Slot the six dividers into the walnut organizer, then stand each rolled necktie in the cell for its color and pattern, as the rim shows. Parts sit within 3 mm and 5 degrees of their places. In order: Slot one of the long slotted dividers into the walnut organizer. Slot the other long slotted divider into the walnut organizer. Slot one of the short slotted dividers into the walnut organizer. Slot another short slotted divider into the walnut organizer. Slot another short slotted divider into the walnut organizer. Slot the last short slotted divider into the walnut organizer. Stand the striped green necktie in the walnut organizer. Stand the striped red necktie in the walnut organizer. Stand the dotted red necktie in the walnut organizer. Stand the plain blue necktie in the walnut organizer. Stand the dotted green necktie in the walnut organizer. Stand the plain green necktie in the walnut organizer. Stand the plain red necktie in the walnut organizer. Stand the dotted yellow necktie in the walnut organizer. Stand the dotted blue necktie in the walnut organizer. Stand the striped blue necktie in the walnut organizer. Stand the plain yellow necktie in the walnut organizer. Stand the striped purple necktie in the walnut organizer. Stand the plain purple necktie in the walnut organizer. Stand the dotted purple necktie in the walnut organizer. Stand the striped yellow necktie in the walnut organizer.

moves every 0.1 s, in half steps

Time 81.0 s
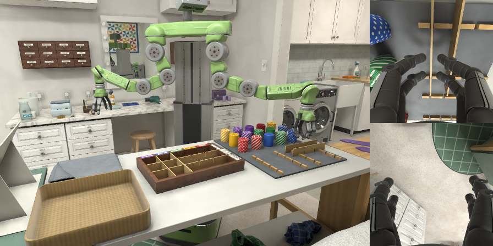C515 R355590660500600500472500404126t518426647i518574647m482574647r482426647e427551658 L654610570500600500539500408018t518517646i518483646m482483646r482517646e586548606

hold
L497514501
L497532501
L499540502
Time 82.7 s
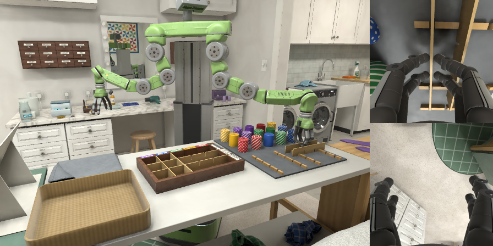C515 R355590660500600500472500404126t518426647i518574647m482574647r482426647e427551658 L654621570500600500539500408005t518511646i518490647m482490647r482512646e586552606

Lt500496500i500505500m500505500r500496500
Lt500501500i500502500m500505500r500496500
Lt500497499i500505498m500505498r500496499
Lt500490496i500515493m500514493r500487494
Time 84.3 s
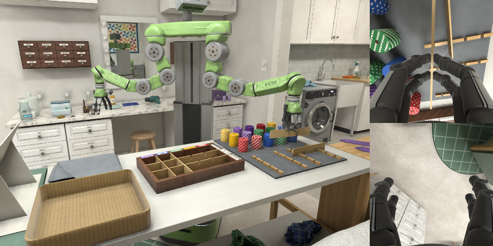C515 R354590660500600500472500404126t518426647i518574647m482574647r482426647e427551658 L630598563501600500516500401000t518508646i518494646m482494646r482508646e569548609

L390502468501532503500
L389502470499532502500
L389502470500532500500
L389500470502532501500
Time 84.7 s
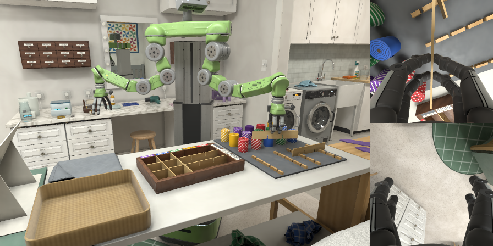C515 R354590660500600500472500404126t518426647i518574647m482574647r482426647e427551658 L607598556501600500493500400000t518508646i518494646m482494646r482508646e557550613

L390500468502532501500e462510516
L390502468499532502500e467512515
L390502468499532502500
L390500468499532502500
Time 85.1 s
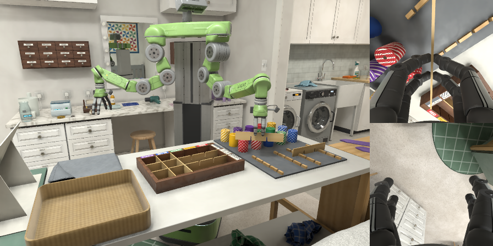C515 R354590660500600500473500404126t518426647i518574647m482574647r482426647e427552658 L587598550502600500473500404000t518508646i518494646m482494646r482508646e549551616

L392500469500532500500
L392500469498532499500
L392500469498532499500
L392502469498530499500
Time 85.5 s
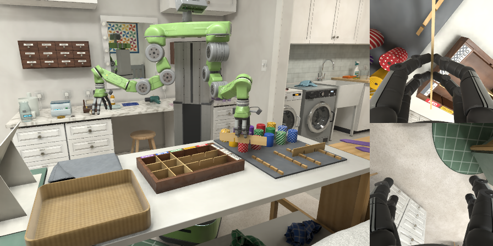C515 R354590660500600500473500404126t518426647i518574647m482574647r482426647e427552658 L561598542504600499449501414000t518508646i518494646m482494646r482508646e545552616

L392500469498530499500
L392500469497532501500
L392502469497532501500
L390500468497532498500
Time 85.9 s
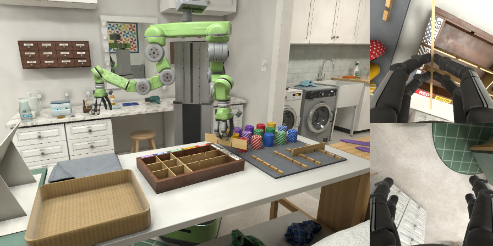C515 R354590660500600500473500404126t518426647i518574647m482574647r482426647e427552658 L538598535505600497431501428000t518508646i518494646m482494646r482508646e541552612

L392500469497532498500
L392500469496532500500
L395504471494530498500
L399512472494530498500
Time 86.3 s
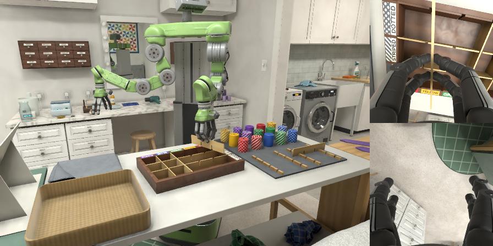C515 R354590660500600500473500404126t518426647i518574647m482574647r482426647e427552658 L518598529506600494418502443000t518508646i518494646m482494646r482508646e535552604

L421520479496524500500
L455526488497514501500
L482524495497506501500
hold
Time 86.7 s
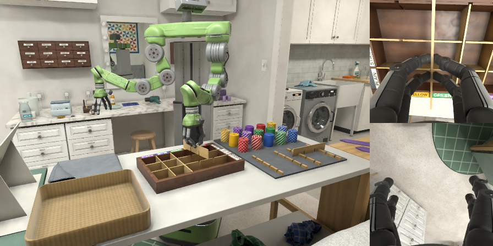C515 R354590660500600500473500404126t518426647i518574647m482574647r482426647e427552658 L503603525507599490410502456000t518508646i518494646m482494646r482508646e530554600

hold
hold
L502498501499500502500
hold
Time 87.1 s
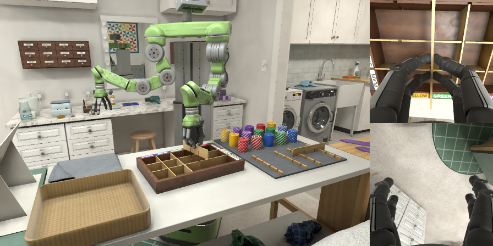C515 R354590661500600500472500404126t518426647i518574647m482574647r482426647e427552658 L503604525507599490410501456000t518508646i518494646m482494646r482508646e530554601

hold
L503508502
L505516503501500503500
L504522505
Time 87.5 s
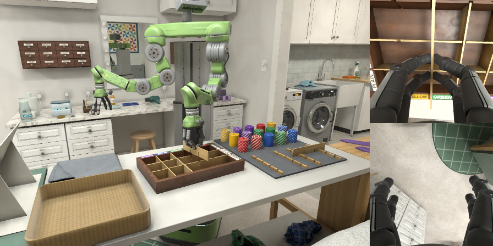C515 R354590660500600500472500404126t518426647i518574647m482574647r482426647e427552658 L504605525506599490410501456000t518508646i518494646m482494646r482508646e531555601

L502524504
L501524503503500502500
L502522501507500504500
L503520499513500506500
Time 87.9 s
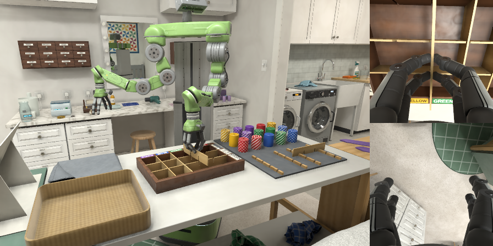C515 R354590660500600500473500404126t518426647i518574647m482574647r482426647e427552658 L504610525504600492410500456000t519508646i518494646m482494646r482508645e531556600

L503522499513500506500
L503524499510500506500
L503530499507500504500
L502532501
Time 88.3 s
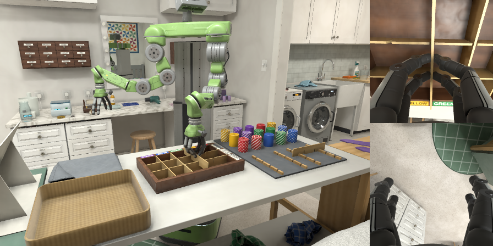C515 R354590660500600500473500404126t518426647i518574647m482574647r482426647e427552658 L504616524500600500410500456000t519508646i518494646m482494646r482508645e531556596

L501530503
L499524502
L499516502
L499508502
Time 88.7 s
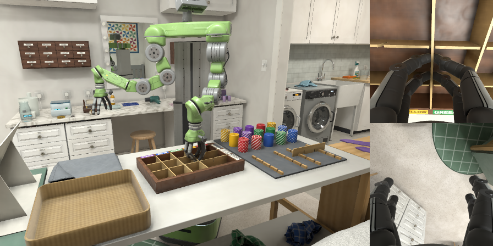C515 R354590660500600500473500404126t518426647i518574647m482574647r482426647e427552658 L504621524500600501410500456000t519508646i518494646m482494646r482508645e531558596

hold
hold
hold
L502500501
hold
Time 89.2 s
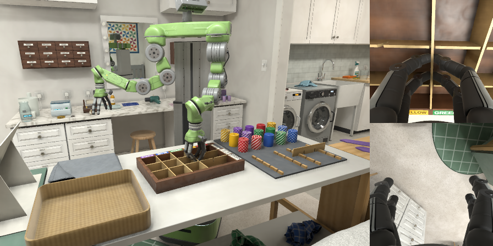C515 R354590660500600500472500404126t518426647i518574647m482574647r482426647e427552658 L504621524500600500410500456000t519508646i518494646m482494646r482508645e531558596

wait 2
Lt500490495i500515492m500515492r500486493
Lt500498499i500503499m500503499r500497499
Lt500501500i500499500m500499500r500501500
Lt500501500i500499500m500499500r500501500
Lt500502500i500499500m500499500r500502500
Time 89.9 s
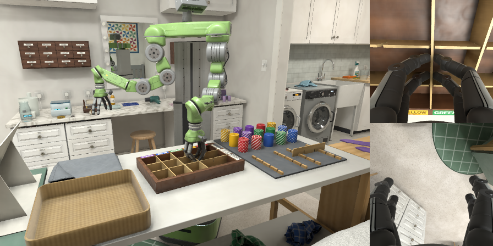C515 R354590660500600500472500404126t518426647i518574647m482574647r482426647e427552658 L504621524500600500410500456003t519510646i518491647m482492647r482510646e531558596

Lt500503500i500498500m500498500r500502500
Lt500507500i500492499m500491499r500507500
Li500492500m500492500
hold
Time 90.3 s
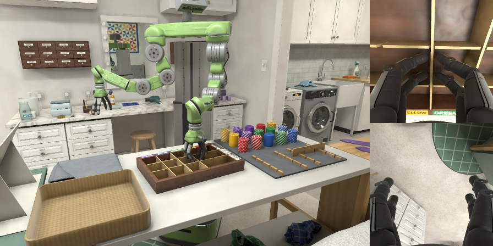C515 R354590660500600500472500404126t518426647i518574647m482574647r482426647e427552658 L504621524500600500410500456016t519516646i518485646m482485646r482516646e531558596

L502498501r500502501
L502490501
L502468501
L510444504500498500500
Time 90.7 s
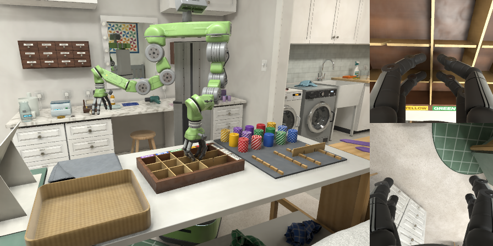C515 R354590660500600500472500404126t518426647i518574647m482574647r482426647e427552658 L504617524500600500410500456018t519517646i518483647m482483647r482517647e531557596

L531426508500492500500
L557426515502484501500
L584448520502476501500
L604472523501472498500
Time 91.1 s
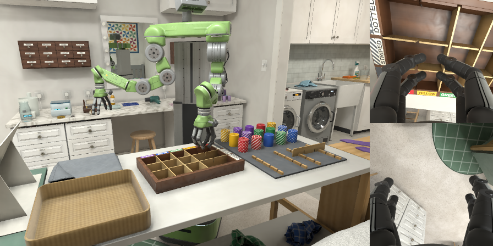C515 R354590661500600500473500404126t518426647i518574647m482574647r482426647e427552658 L514604527499600500415499447018t519517646i518483647m482483647r482517647e535554600

L611488523501470498500
L613496524501470498500
L612500526501470498500
L612502526501468498500
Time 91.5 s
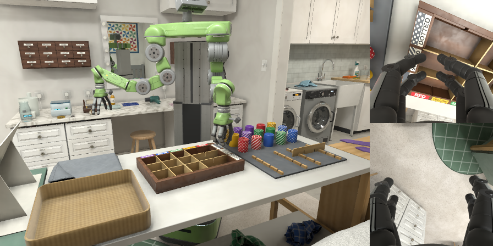C515 R354590660500600500472500404126t518426647i518574647m482574647r482426647e427552658 L540603532499600500431499428018t519517646i518483647m482483647r482517647e542554607

L612500526501468498500
L612500526501468498500
L612500526501470498500
L612500526501470498500
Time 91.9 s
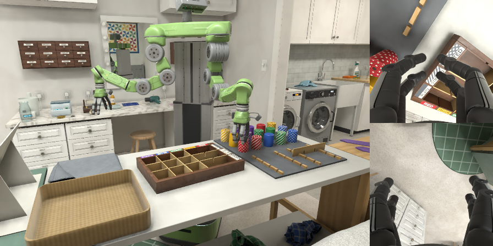C515 R354590660500600500472500404126t518426647i518574647m482574647r482426647e427552658 L561603537499600500447500415018t519517646i518483647m482483647r482517647e546554611

L612502526501470498500
L610502525501468498500
L610500525501470498500
L610498525499470497500
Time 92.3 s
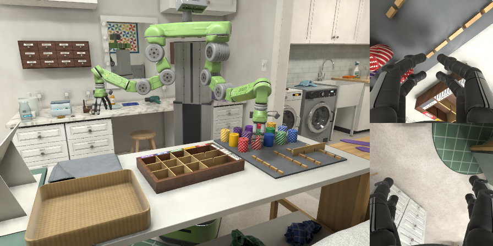C515 R354590660500600500472500404126t518426647i518574647m482574647r482426647e427552658 L587603542499600501469500405018t519517646i518483647m482483647r482517647e552554610

L610500525499470497500
L610500525501468498500
L609500526500470500500
L610498525498470499500
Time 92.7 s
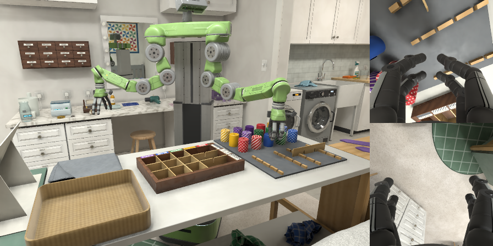C515 R354590660500600500472500404126t518426647i518574647m482574647r482426647e427552658 L607603547499600500489500401018t519517646i518483647m482483647r482517647e560553606

L608498524499470497500
L608498524501470498500
L609500526501468498500
L610500525499468497500
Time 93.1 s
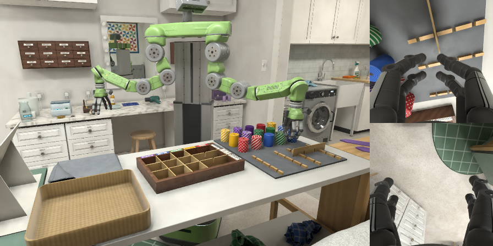C515 R354590660500600500473500404126t518426647i518574647m482574647r482426647e427552658 L633603553499600501515501401018t519517646i518483647m482483647r482517647e573551602

L608502524499470497500
L604506523499472497500
L597518523499472497500
L581526518499476497500
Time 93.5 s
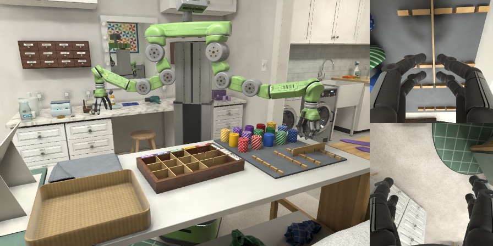C515 R355590660500600500473500404126t518426647i518574647m482574647r482426647e427552658 L654606558499600500535501406018t519517646i518483647m482483647r482517647e588547599

L549530512499486497500
L521524504499494497500
L503514499
hold
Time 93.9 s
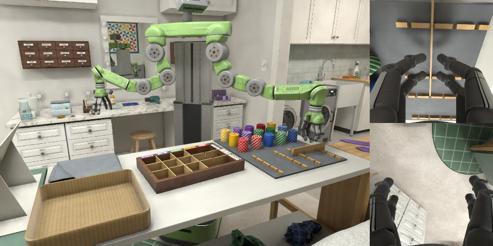C515 R355590660500600500472500404126t518426647i518574647m482574647r482426647e427552658 L659611558500600500539501408018t519517646i518483647m482483647r482517647e594546598

hold
hold
L499514502
L496530502
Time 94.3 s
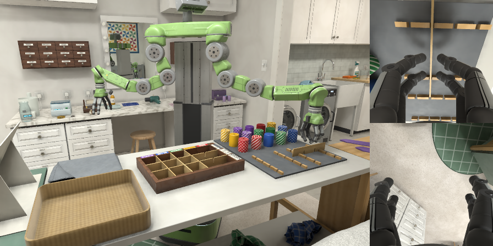C515 R354590660500600500472500404126t518426647i518574647m482574647r482426647e427552658 L659612558500600500539500408018t519517646i518483647m482483647r482517647e593547598

L496538502
L499538502
L499532502
L499522502
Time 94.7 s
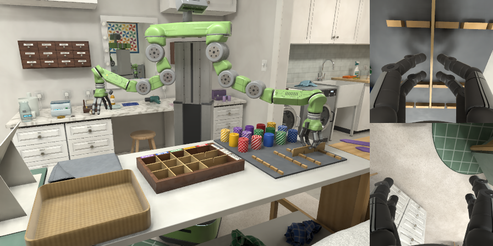C515 R355590660500600500473500404126t518426647i518574647m482574647r482426647e427552658 L659620558500600500539500408018t519517646i518483647m482483647r482517647e593549598

L499508502
hold
hold
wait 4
Lt500496500i500505500m500505500r500495500
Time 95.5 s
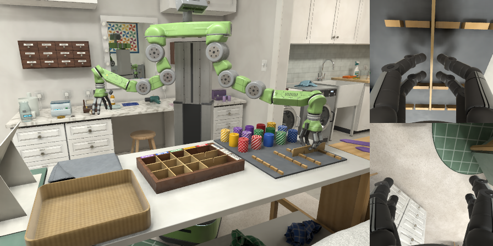C515 R355590660500600500472500404126t518426647i518574647m482574647r482426647e427552658 L659621558500600500539500408018t519517646i518483647m482483647r482517647e593550598

hold
Lt500496501i500505500m500505500r500495500
Lt500496501i500505500m500505500r500495500
Lt500496500i500505500m500505500r500495500
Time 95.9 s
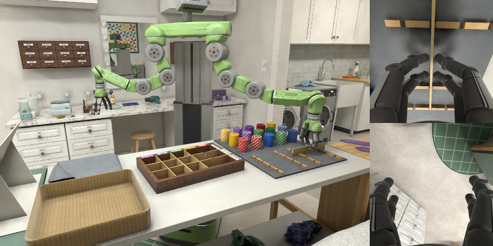C515 R355590660500600500472500404126t518426647i518574647m482574647r482426647e427552658 L659621558500600500539500408008t519512647i518489647m482489647r482512647e593550598

Lt500494500i500505500m500505500r500494500
Lt500494500i500505500m500506500r500494500
Lt500499499i500502499m500503499r500497499
Lt500493496i500512494m500513494r500488494
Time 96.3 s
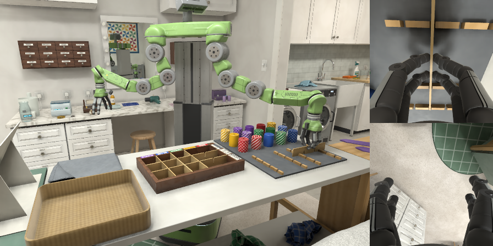C515 R354590660500600500472500404126t518426647i518574647m482574647r482426647e427552658 L659621558500600500539500408001t519508648i518491648m482491648r482508648e593550598

Lt500487492i500521488m500522487r500479488
L499498502t500482490i500526485m500526484r500474484
Lt500483491i500525486
L499484502r500475485
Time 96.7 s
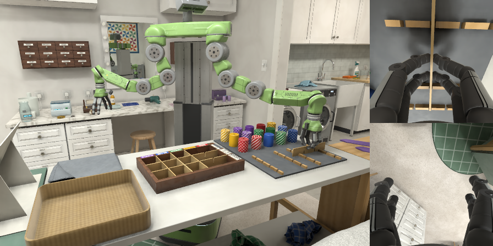C515 R355590660500600500473500404126t518426647i518574647m482574647r482426647e427552658 L659621558500600500539500408000t519507646i518493646m482493646r482507646e593550598

L499460502
L494432501500502500500
L490410501500504500500
L469408497500510500500
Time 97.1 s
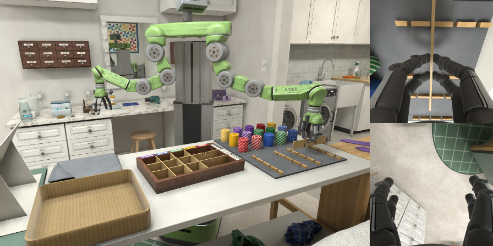C515 R355590660500600500472500404126t518426647i518574647m482574647r482426647e427552658 L658608558500600500538500407000t519507646i518493646m482493646r482507646e592547599

L435428490500520500500
L407456486502528501500
L394480485502532501500
L390494483501534503500
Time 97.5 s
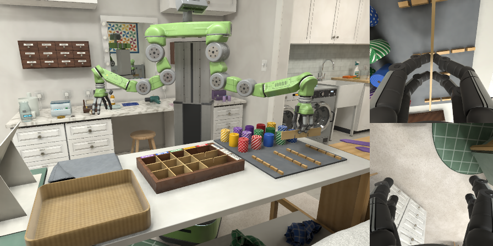C515 R354590660500600500472500404126t518426647i518574647m482574647r482426647e427552658 L641598555501600500521499402000t519507646i518493646m482493646r482507646e579548601

L389500481501534503500
L389500481502534501500
Re500502500 L390502483502534501500e436500523
L390502483501536503500
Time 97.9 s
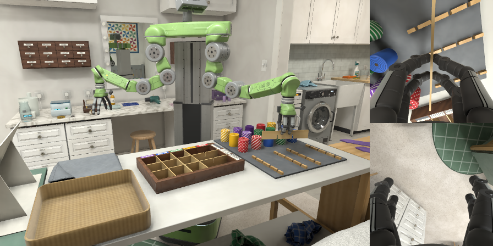C515 R354590660500600500473500404126t518426647i518574647m482574647r482426647e427552658 L618598551502600500496500400000t519507646i518493646m482493646r482507646e565550606

L390500483501536503500
L390502483500534500500
L390500483500534500500
L392502484500534500500
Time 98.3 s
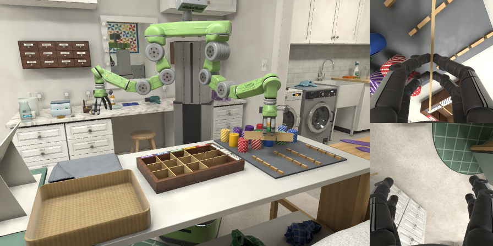C515 R354590660500600500473500404126t518426647i518574647m482574647r482426647e427552658 L595598547502600500471500404000t519507646i518493646m482493646r482507646e554551611

L393500482500534500500
L393500482500534500500e470512517
L392500484498534499500e474514514
L390502483498534499500
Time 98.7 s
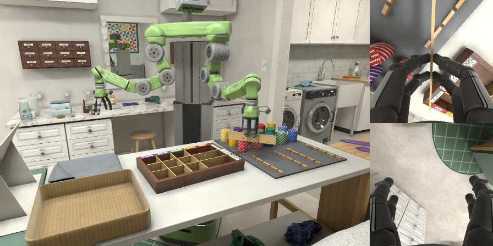C515 R354590660500600500472500404126t518426647i518574647m482574647r482426647e427552658 L572598543504600499448501415000t519507646i518493646m482493646r482507646e547553615

L391500481498534499500
L393500482498534499500
L392500484497534498500
L392502484497534498500
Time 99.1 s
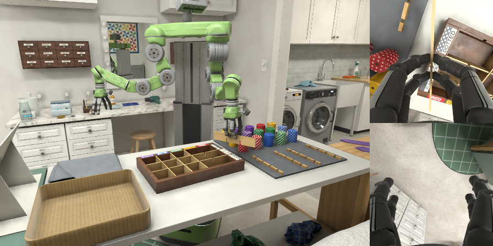C515 R354590660500600500472500404126t518426647i518574647m482574647r482426647e427552658 L549598539506600496428501430000t519507646i518493646m482493646r482507646e543554616

L393502482497534498500
L398504482494534498500
L404512484494532498500
L425520488496524500500e485506490
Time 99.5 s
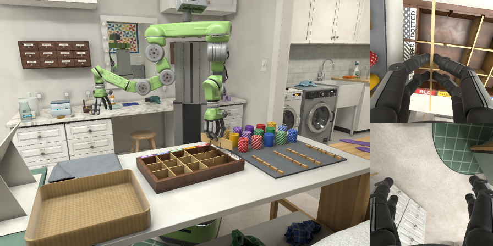C515 R354590660500600500472500404126t518426647i518574647m482574647r482426647e427552658 L527599535507599491414502450000t519507646i518493646m482493646r482507646e539555613

L457526494497514501500
L482522498
L497510501499502502500
hold
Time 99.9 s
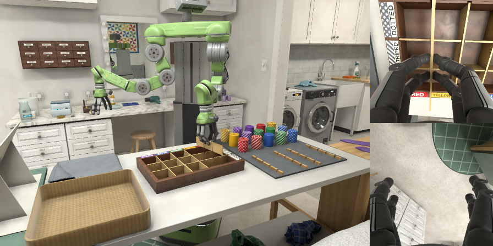C515 R354590660500600500473500404126t518426647i518574647m482574647r482426647e427552658 L520603534507599490411502455000t519507646i518493646m482493646r482507646e538556613

hold
L502500501
L503506499
L504518500
